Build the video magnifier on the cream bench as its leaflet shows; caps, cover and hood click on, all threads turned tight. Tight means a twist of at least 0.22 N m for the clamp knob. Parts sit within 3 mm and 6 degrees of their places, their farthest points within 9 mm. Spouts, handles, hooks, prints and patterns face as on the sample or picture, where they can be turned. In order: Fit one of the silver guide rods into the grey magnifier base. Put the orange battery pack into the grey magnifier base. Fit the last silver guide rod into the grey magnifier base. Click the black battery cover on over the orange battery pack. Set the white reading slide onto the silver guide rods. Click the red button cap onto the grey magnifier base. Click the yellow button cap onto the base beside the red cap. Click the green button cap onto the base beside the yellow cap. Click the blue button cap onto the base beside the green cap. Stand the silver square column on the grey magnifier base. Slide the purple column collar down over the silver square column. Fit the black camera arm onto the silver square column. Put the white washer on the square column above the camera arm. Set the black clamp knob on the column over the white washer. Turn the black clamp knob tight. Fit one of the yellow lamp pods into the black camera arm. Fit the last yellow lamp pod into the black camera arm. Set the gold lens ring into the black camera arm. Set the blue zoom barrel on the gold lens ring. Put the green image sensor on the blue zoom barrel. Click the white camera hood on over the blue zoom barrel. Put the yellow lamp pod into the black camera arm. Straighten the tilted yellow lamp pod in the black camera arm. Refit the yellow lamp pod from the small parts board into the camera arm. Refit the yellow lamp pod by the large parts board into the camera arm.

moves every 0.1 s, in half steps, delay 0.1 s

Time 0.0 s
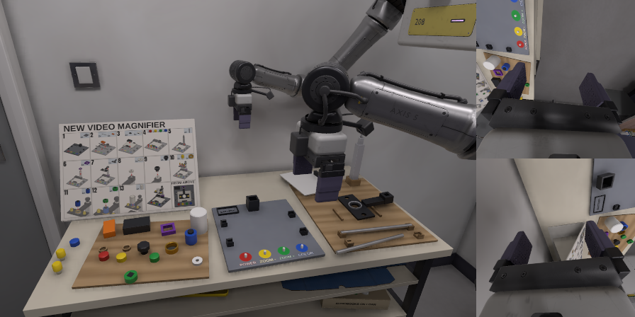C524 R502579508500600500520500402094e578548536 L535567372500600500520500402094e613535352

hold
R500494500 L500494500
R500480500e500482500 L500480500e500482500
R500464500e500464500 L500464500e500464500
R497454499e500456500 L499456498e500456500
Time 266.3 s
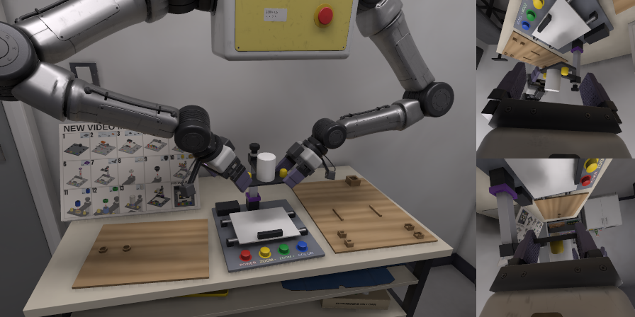C524 R532599440431571483523500403063e640546469 L496584411542582540431500573094e403514376

R500500500500506500513
hold
hold
hold
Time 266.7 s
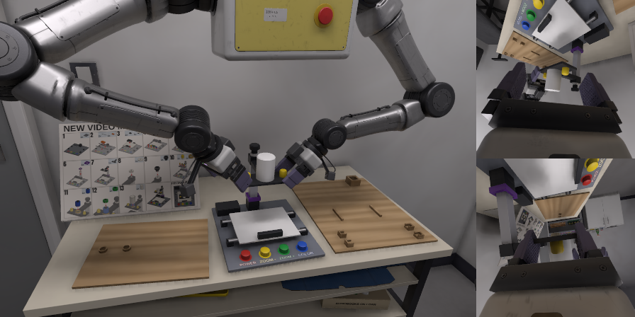C524 R531599439431571484522500403063e640546468 L496584410542582540431500573094e403514376

hold
R500498500
hold
R498500501500500500500
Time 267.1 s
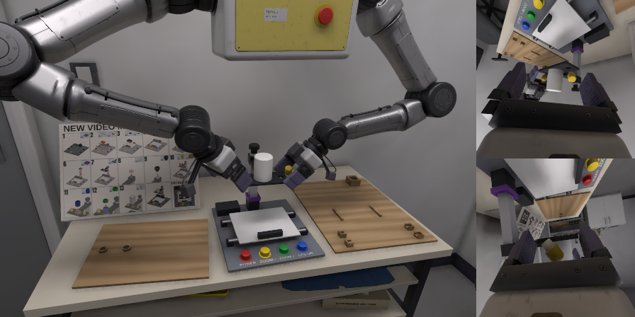C524 R532599440431571485521500402076e640546467 L496584410542582540431500573094e403514376

hold
R500500500
hold
hold
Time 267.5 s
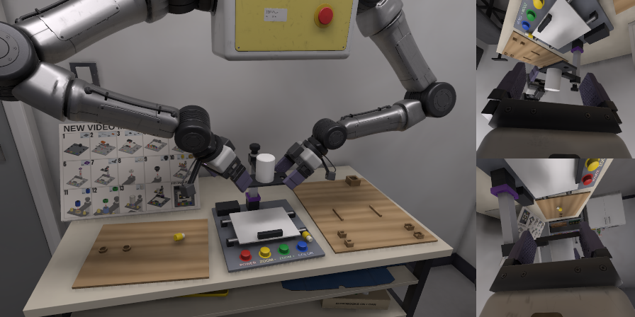C524 R531599440431571485521500402076e640546467 L496584411542582540431500573094e403514376

hold
hold
hold
hold
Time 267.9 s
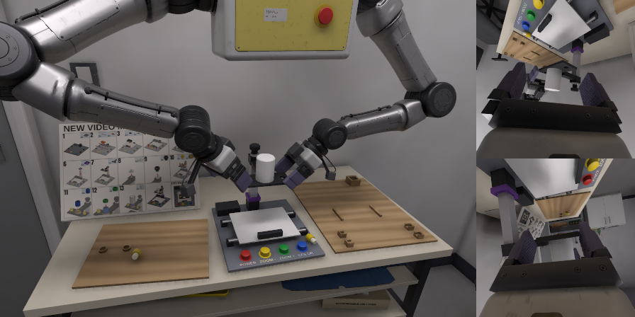C524 R531599440431571485521500402076e640546467 L496584411542582540431500573094e403514376

hold
hold
hold
hold
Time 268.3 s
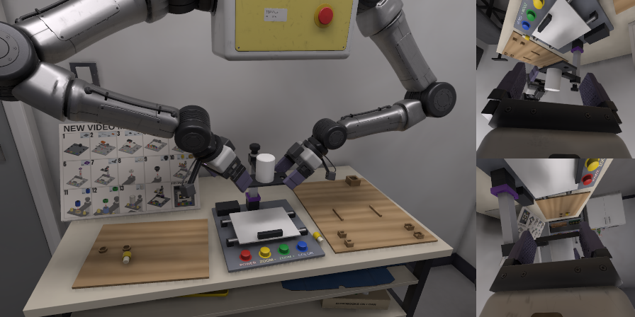C524 R531599440431571485521500402076e640546467 L496584411542582540431500573094e403514376

hold
hold
hold
hold
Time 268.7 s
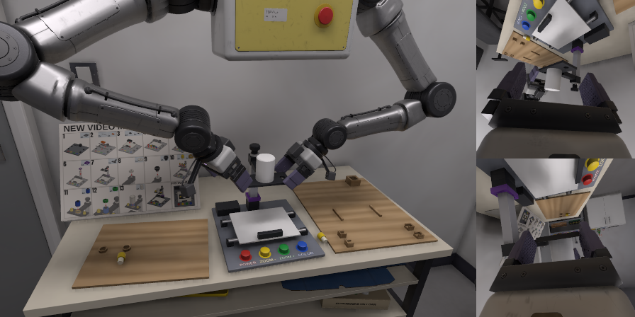C524 R531599440431571485521500402076e640546467 L496584411542582540431500573094e403514376

hold
hold
hold
R499500498
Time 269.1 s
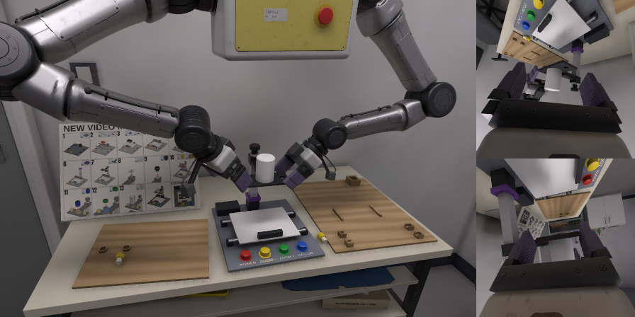C524 R531599440431571485521500402076e640546467 L496584411542582540431500573094e403514376

R499502496502500499500
R498502494503502501500
R498502494
hold
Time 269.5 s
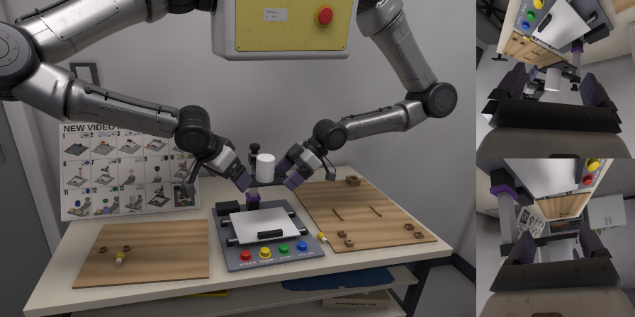C524 R531600439430571487520501402076e640546465 L496584410542582540431500573094e403514376

L500500500
R502500499502500499484
hold
hold
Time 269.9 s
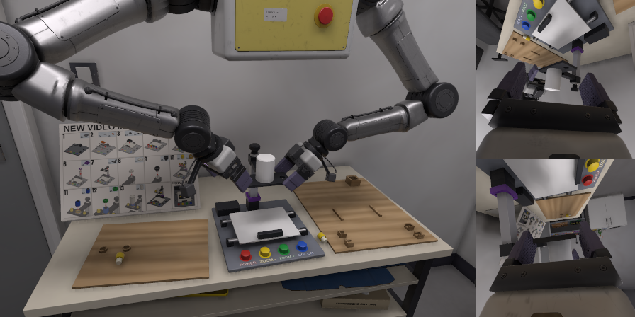C524 R531600438431571487520502402076e640546464 L496584410542582540431500573094e403514376

R498500501
hold
hold
hold
R502500499498498501496
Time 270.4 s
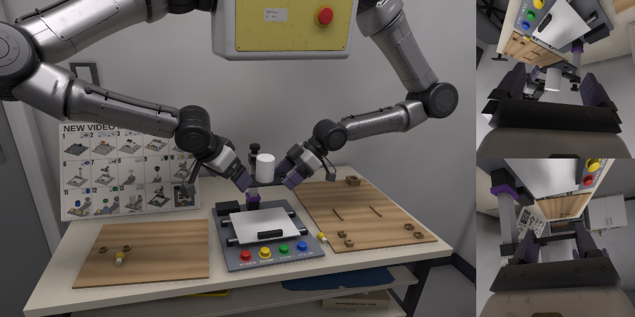C524 R531600439431571487520502402063e640546464 L496584410542582540431500573094e403514376

hold
R500498500
R500498500497498499500
R501498502
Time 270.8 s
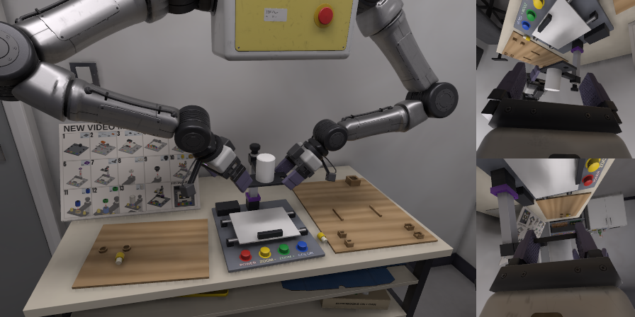C524 R531600439431571487520502402063e640546465 L496584410542582540431500573094e403514376

hold
R501498502498496501500
R502498503
R501498502498496501500
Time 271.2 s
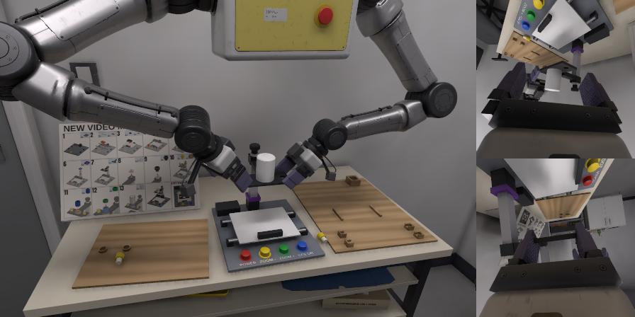C524 R531599439431571486521501402063e640546466 L496584410542582540431500573094e403514376

R503500501
hold
hold
hold
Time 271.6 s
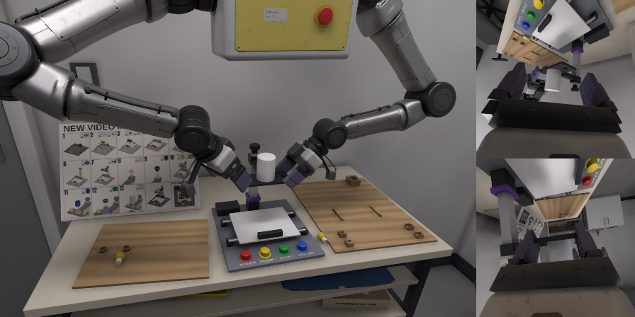C524 R532599440431571485522501403063e640546467 L496584410542582540431500573094e403514376

hold
hold
R500500500498498501513
hold
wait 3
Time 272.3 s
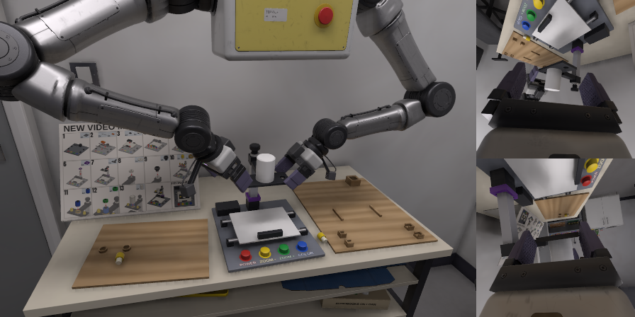C524 R532599440431571484523500403076e640546468 L496584410542582540431500573094e403514376

hold
hold
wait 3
R499500498502502499500
R498502494
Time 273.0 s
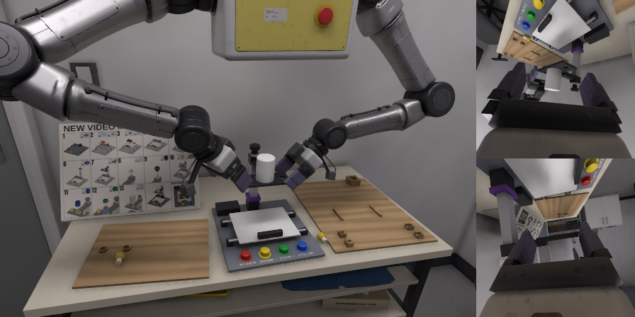C524 R532599440431570484523500403076e640546468 L496584410542582540431500573094e403514376

R497502492503504501500
hold
R499500498
hold
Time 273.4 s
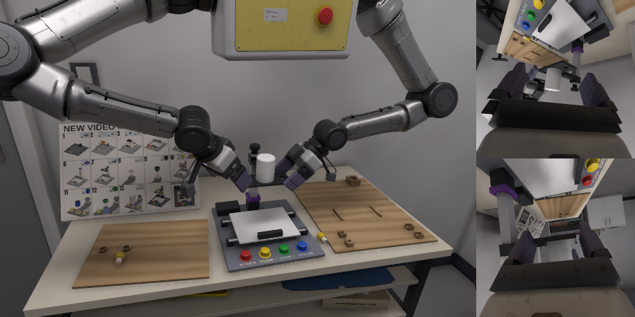C524 R531600438431571486521502402076e640546465 L496584410542582540431500573094e403514376

R499500498500500500484
hold
hold
hold
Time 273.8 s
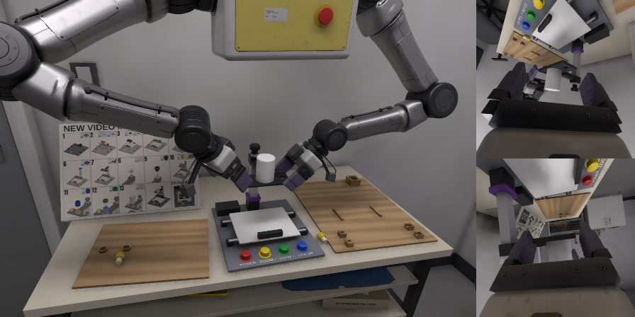C524 R531600438431571486521502402076e640546465 L496584410542582540431500573094e403514376

hold
hold
hold
hold
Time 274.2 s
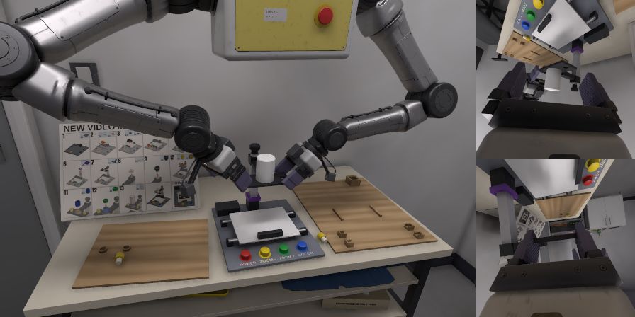C524 R531600439431571487521502402063e640546465 L496584411542582540431500573094e403514376

R502500499500500500495
hold
R503498501499498498500
R504498502
R504498502
R504498502499498498500
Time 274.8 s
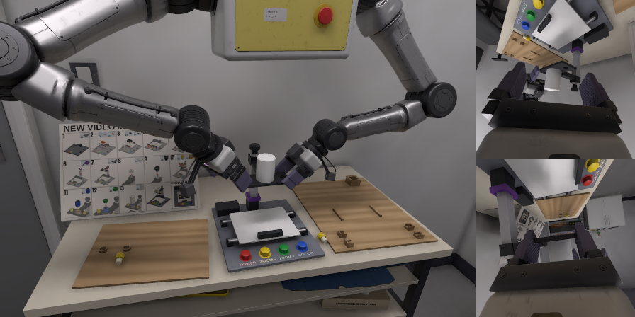C524 R531600439431571486521501402063e640546466 L496584410542582540431500573094e403514376

R504498502499496498500
R504500502
R504500502500496500500
R506500501
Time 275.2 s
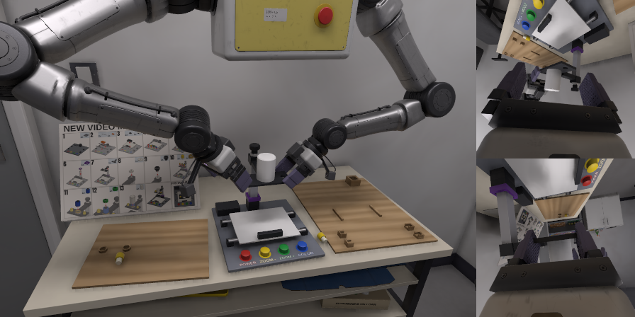C524 R532599439431571484523501403063e640546467 L496584410542582540431500573094e403514376

hold
hold
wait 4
R504500502
R504500502500496500500
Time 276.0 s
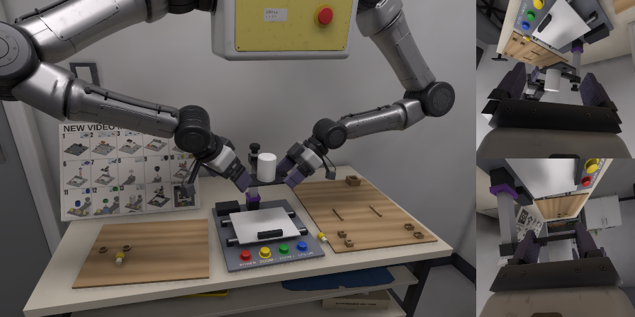C524 R532599440431571484524501403063e640546468 L496584410542582540431500573094e403514376

R506500501
R506500501502496499500
Re498500516
hold
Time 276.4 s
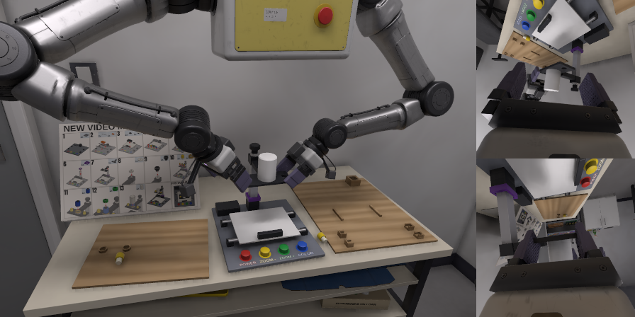C524 R532599440431571483525501403063e640546469 L496584410542582540431500573094e403514376

hold
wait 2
R503498501500498500513
hold
hold
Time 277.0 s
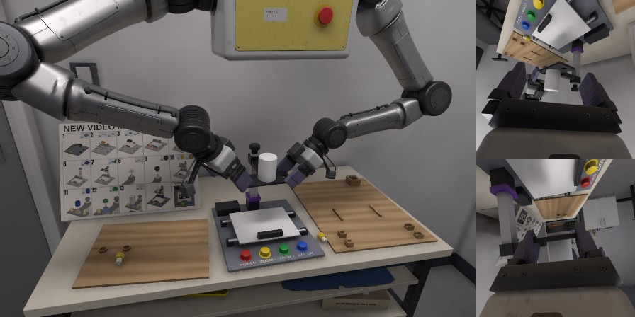C524 R532599440431571482526501403063e640546471 L496584410542582540431500573094e403514376

hold
hold
hold
hold
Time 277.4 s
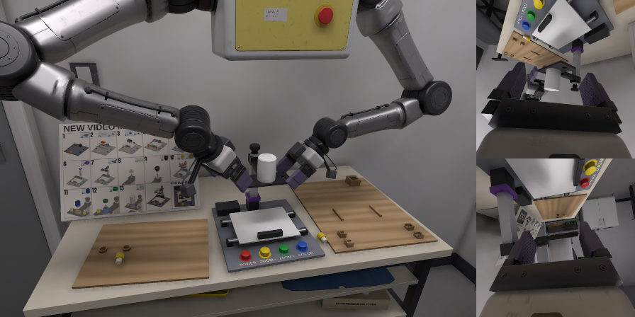C524 R533599440432571482526501404076e640546472 L496584410542582540431500573094e403513376

hold
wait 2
R513498501 L493498500494498502500e492502510
R529494505 L483498499488496503500e483502518
R553488511501500497500 L470508498482492505500e477502527
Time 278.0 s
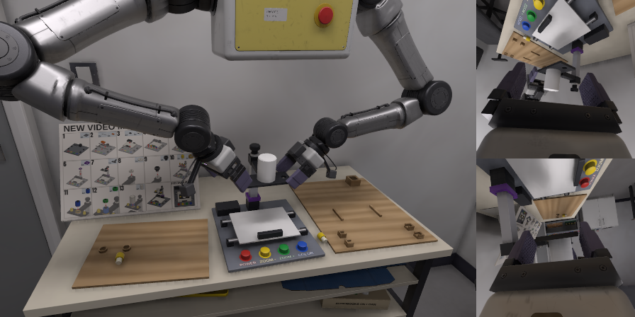C524 R534599440432571482526501404076e641545472 L495584410541583538431501572094e403514377

R569488510501500494500 L457518497475488509500e475500528
R568502501506496487500 L450526497471486510500e475498528
R557520492507494478467 L447530496468484509460
R538532482510492472500 L443532494466484510460
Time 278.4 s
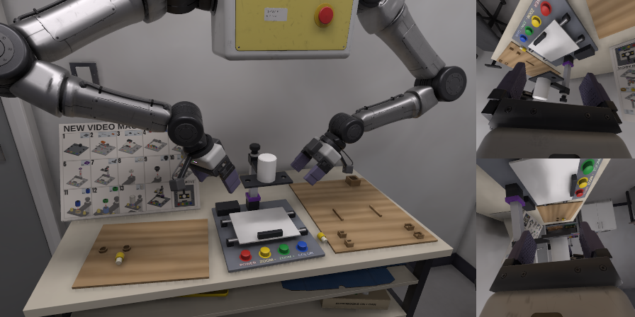C524 R547598442436575483528501404076e650536474 L487588410534591526425509565094e397513382

R529538479513492468500 L446532494466484510460
R525540476513492468500 L446532494466484510460
R524542477513492468500 L446532494466486510460
R524542477511492466500 L446534494466486510464
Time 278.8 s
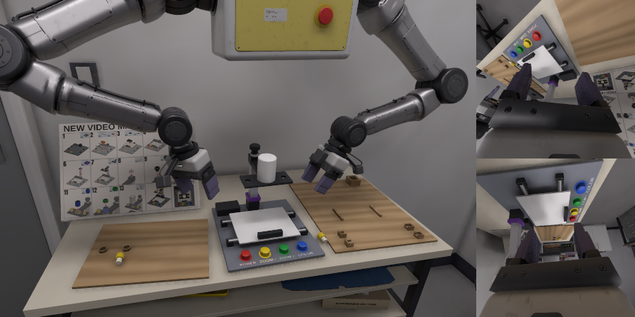C524 R555605437455588486534502406055e648538470 L475595409525597505416518552072e392513389

R524542477511492466500 L446534494466484510500
R525544476513492468500 L446534494466484510500
R524548477513492468500 L447532496468484509500
R524560477511492469500 L449532495466484510500
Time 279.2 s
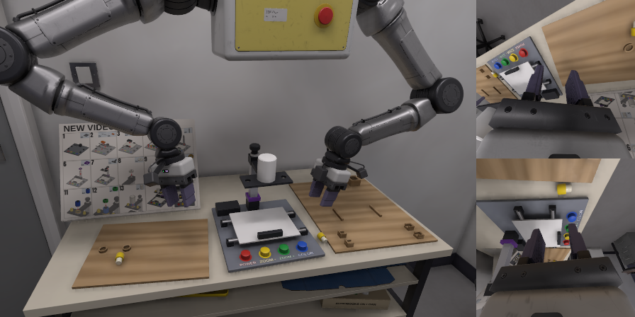C524 R560615432479598493540502408043e642544464 L463602407518597483410523536037e389513395

R520572480510492472500 L448532493466484510500
R514572488507496481500 L449532495466486510500
R507564496503498491500 L447530496466486510500
R503544501 L450530497468484509500
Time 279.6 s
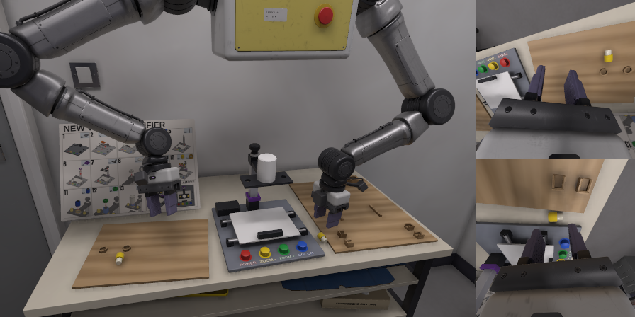C524 R564630428499600500545500411043e634551458 L451609406514591460405523519036e387515400

R500526500 L449530495468484509500
R500512500 L448530493466484510500
L449530495466484510500
L450532497466484510500
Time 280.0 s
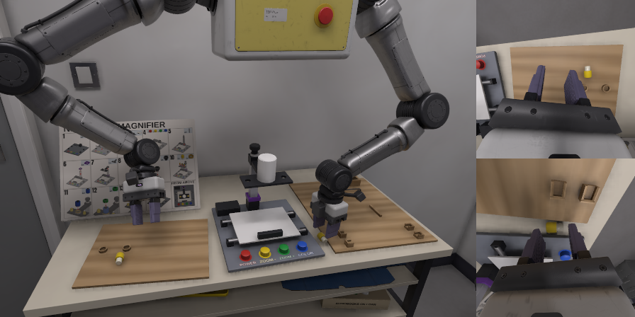C524 R564637428500600500545500411043e631553457 L440616405514579440402518502036e387518404

L450532497466486510500
L450534497469486511500
L450534497469486511500
L457532497472488509500
